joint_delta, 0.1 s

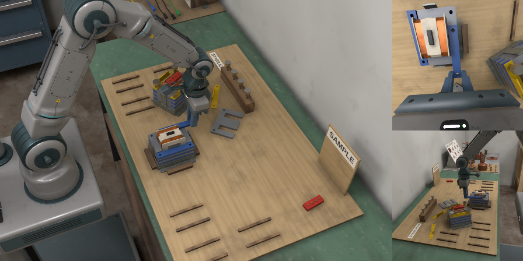R joints -10 26 -7 113 5 46 1, 498 36 89, -9 0 -100, 1 100 0, 18. Torso joints 457. Base. Camera 143 -849 1138, 25 61 -76, 92 -39 -1

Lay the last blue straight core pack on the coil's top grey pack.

R499496500506500497500482 B500500500
